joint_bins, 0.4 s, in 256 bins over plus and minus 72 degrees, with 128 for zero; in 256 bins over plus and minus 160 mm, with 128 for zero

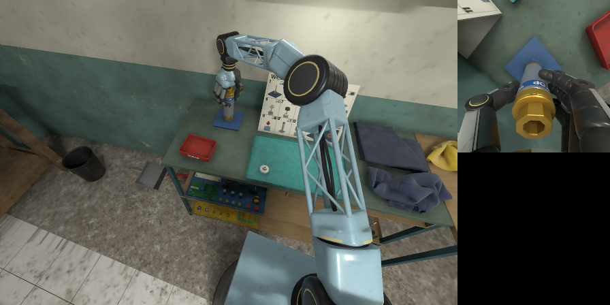R joints -21 60 38 54 -33 75 -90, 765 537 149, 0 1 -100, -79 61 0, 51, tips 0 -38 175, 30 17 175, 0 37 178, -30 23 176. Torso joints 470. Camera 9 232 792, 55 22 -81, 37 -93 0

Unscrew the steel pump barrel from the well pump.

131 130 137 128 120 130 70 60 128 128 128 128 128 128 128 128 128 128 128 128 128
